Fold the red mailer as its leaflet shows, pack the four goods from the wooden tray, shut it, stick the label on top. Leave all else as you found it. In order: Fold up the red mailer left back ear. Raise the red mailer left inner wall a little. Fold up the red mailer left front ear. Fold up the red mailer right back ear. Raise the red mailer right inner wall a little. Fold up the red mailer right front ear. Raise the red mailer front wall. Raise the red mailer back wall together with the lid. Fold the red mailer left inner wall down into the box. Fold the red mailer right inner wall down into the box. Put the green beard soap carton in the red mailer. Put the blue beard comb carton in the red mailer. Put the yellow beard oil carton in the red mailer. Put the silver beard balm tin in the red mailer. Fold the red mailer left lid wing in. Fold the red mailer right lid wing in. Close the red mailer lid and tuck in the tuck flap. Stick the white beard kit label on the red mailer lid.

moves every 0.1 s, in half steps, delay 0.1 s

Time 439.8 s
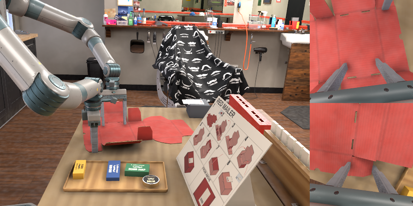C519 R442652543499600505526505404073e427569459 L455651606507596474404500474095e403541678

R495474517
R496462521
R492450532e519486513
R489442547504500501500
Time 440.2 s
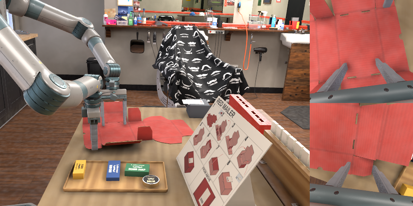C519 R442648544499600505526505403073e428568459 L455651606507596474403500474095e403541678

R483436567504500501506
R478442586
R475462599
R474492605
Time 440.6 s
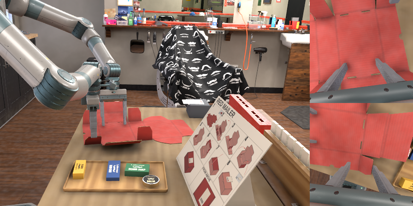C519 R440637552499600502525502403073e433566465 L455651606507596474403500474095e403541678

R474524605
R475552601
R481574579
R488584553e478536541
